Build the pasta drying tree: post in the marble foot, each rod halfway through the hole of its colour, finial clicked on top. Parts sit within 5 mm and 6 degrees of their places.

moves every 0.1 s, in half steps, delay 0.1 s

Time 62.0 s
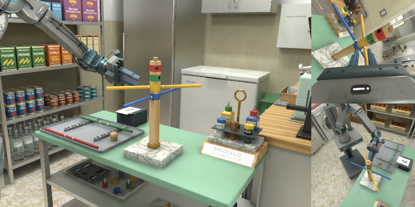C515 R487549514587533465507419442026e388478480

R449540588528522495500
R445548586530524496500
R442552584532524495500
R439552581532522495500
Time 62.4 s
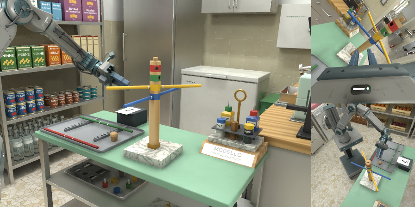C515 R476557530583538459495431427026e388485490

R439554581531522494500
R438556578531522494500
R438558578531522494500
R437556577530522496500
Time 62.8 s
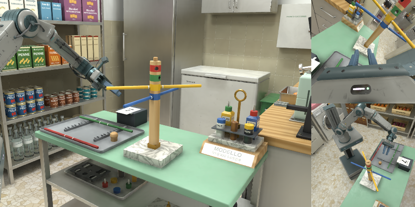C515 R463568547578544455480450416026e387495502

R438556578530524496500
R438556578532524495500
R438556578532522495500
R437556577531522494500
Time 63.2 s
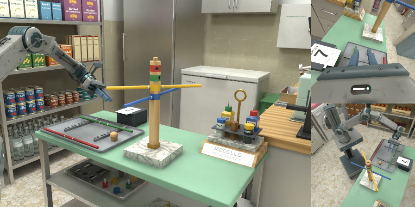C515 R448582566571553453461474412026e384513516

R438556578531522494500
R444552572528520495500
R453544561524518498500
R463534546520514497500
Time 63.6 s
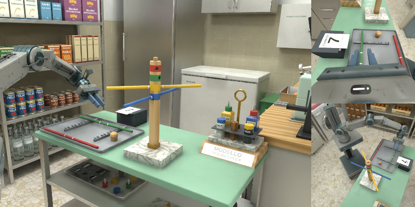C515 R436593581566560454447494415026e381532525

R474524534513508498500
R486510517507504499500
R495502504503502499500
hold
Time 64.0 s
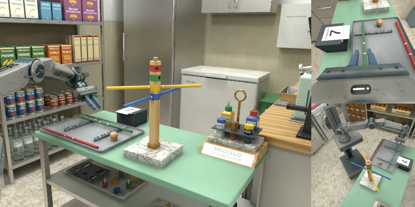C515 R432596585565562455443500418026e379540527

hold
R502520497
R504542493498500499500
R504554493
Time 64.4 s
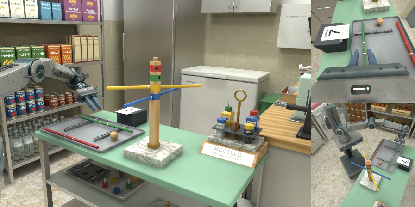C515 R432600585565561455444499417026e379541527

R502552492499500497500
R501544494
R502534497
R500530500
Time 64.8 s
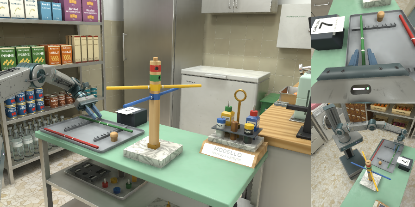C515 R433610584566560455444500417026e380546528

R500526500
R500516500
hold
hold
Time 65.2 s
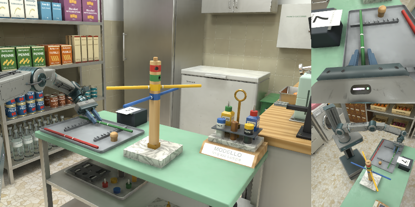C515 R433613584566560455444500417026e380549528

hold
hold
R500500500500500500483
hold
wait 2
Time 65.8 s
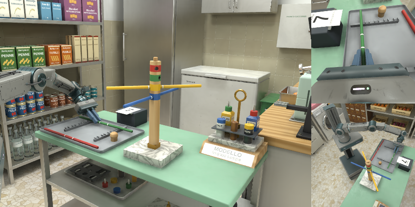C515 R433613584566560455444500417011e380549528

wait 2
R501478498500500500497e492484502
R500452496
R503428486
R509416471
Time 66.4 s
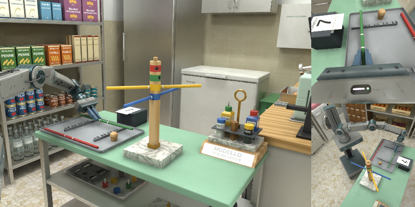C515 R433609583566560455444500417011e379545528

R515412453
R518412439500498500500
R522414432
R523414430
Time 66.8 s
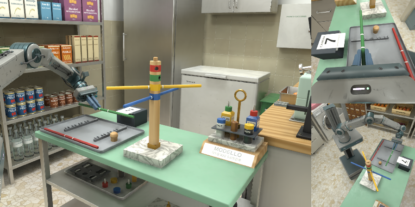C515 R436589573566560456444500417011e380515518

R524416433499498502500
R524414433
R525412434
R524410436502500501500
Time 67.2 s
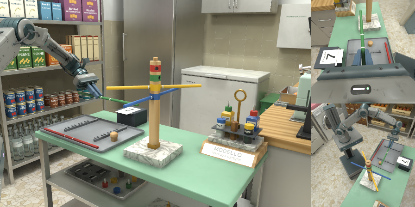C515 R441571558566561456445499416011e380496505

R525410438502498501500
R524412440
R523420446
R521430454
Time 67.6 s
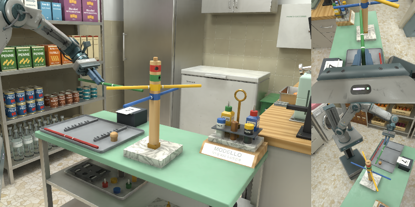C515 R446554547566562458446500416011e380485494

R518444464498498499500
R512460475
R505480487500500500500
R502494497
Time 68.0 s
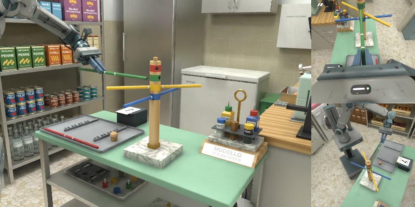C515 R450542539567562458447500415011e380478485

hold
hold
R510500494498500499500
R520498488499502497500
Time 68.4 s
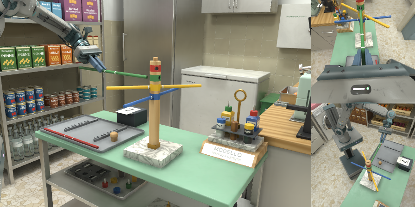C515 R450541539567562458447500415011e380479485

R524498486
R518500487
R516500488
R518500489
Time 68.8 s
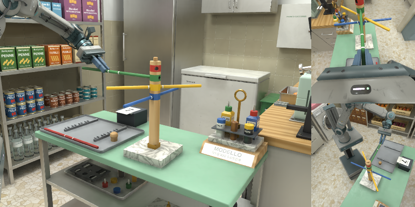C515 R455541536567561457446500416011e381478484

R518498489
R515498490
R508500493
R504500497
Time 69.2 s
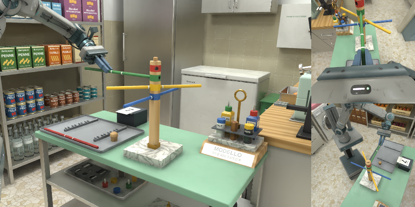C515 R458541534567561457446500416011e382478483

hold
hold
R515500490
R532500479
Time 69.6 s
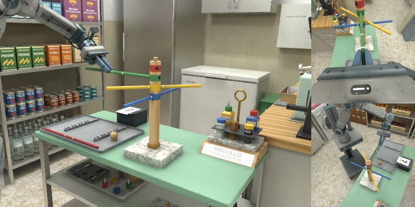C515 R459541533567561457446500416011e382478483

R547498469
R554498464
R558498461
R561500461498500499500e514500492
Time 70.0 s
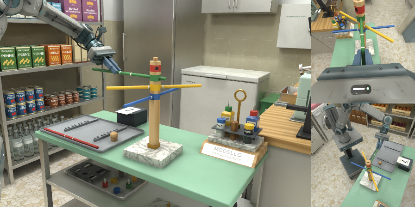C515 R470541526567561457446500416011e386478480

R561500461e515500494
R560498462e518502492
R561498461e522502489
R561498461e521504491
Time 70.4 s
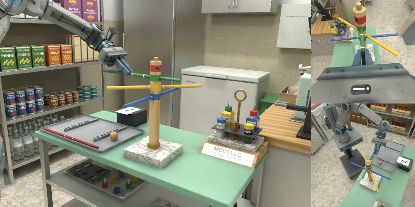C515 R481541519567561457446499416011e389478479

R554498464
R548498467
R540498474
R530498480
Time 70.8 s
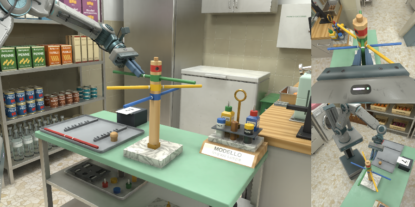C515 R494541511566561457446499416011e394479477

R515496490
hold
hold
R500498500499500497500
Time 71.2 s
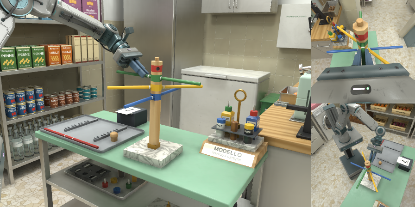C515 R495541510566561457446499416011e395479477

hold
hold
R504498497
R507498495
hold
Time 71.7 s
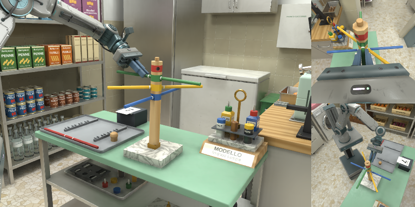C515 R496541510567561457446500416011e395479477

hold
R495498502
R491498504
hold
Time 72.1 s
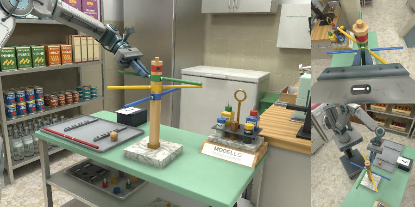C515 R496541509567561457446500416011e395479477

hold
hold
R500498500500500500515
hold
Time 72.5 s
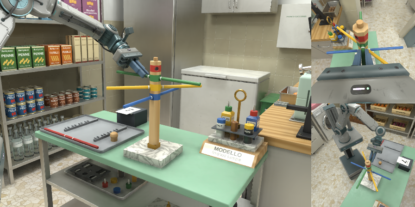C515 R496541510567561457446500416012e395479477

hold
hold
hold
hold
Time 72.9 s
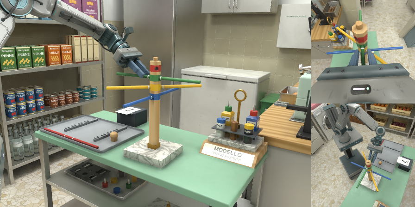C515 R496541510567561457446500416026e395479477

hold
hold
hold
hold
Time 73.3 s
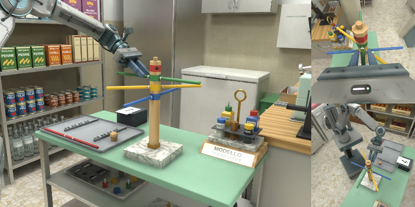C515 R496541510567561457446500416026e395479477

hold
hold
hold
hold
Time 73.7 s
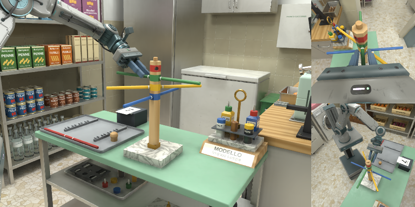C515 R496541510567561457446500416026e395479477

hold
hold
R486482504
R469468510
R442476514
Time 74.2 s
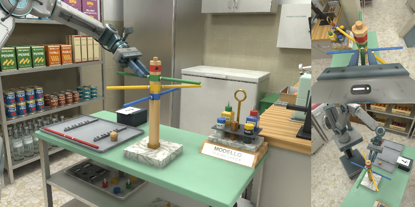C515 R494539511567561457446500416026e393478476

R420500513
R402520512
R396532511501502503500
R395540512
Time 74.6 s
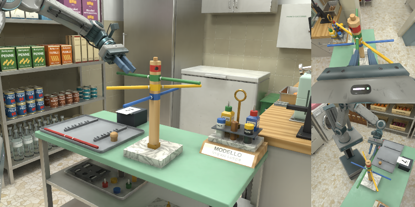C515 R476539513567561457446500416026e384473473

R399546517
R407556526500502500500
R416566536
R420572540501502503500
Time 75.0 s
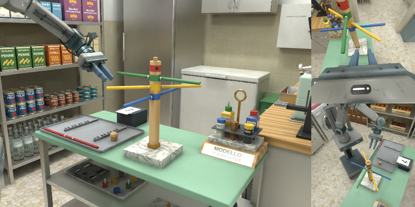C515 R455550518566561457445500416026e379473475

R420570540501502503500
R421570539
R420570540501502503500
R420570540
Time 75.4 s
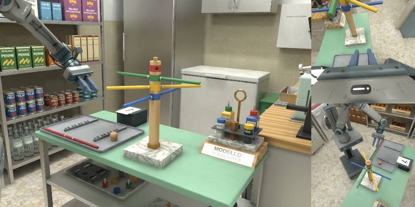C515 R439565526566561456445500417026e376478485

R420570540
R420570540
R420570540
R421570539501502503500
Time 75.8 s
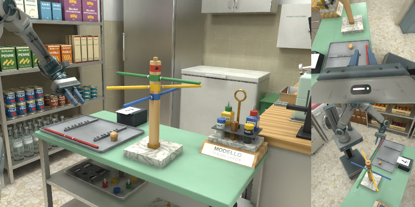C515 R422580534565562456444500417026e372486496

R423570540e470548554
R429564536
R437554531
R453540522
